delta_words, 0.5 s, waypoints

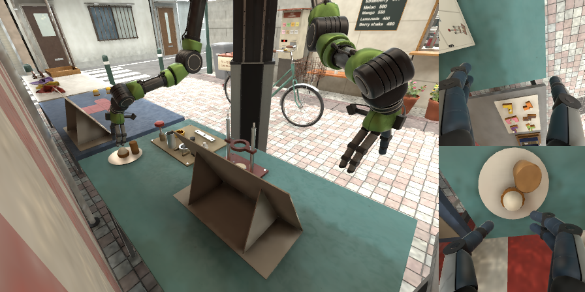R -501 462 844, -19 96 -18, 68 0 -73, 60, tips 0 -39 145, 12 38 146, -12 38 146. L 381 324 453, 0 100 0, 90 0 44, 126, tips 0 75 145, 12 -74 147, -12 -74 147. Base. Camera 1358, -2 52 85, 100 4 0

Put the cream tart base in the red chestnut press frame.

R right 10 down 66 away 3 tipaway 1 cw 6 tipright 1 open 1t500499500i500501500m500501500 L right 0 tipaway 0 B500500500
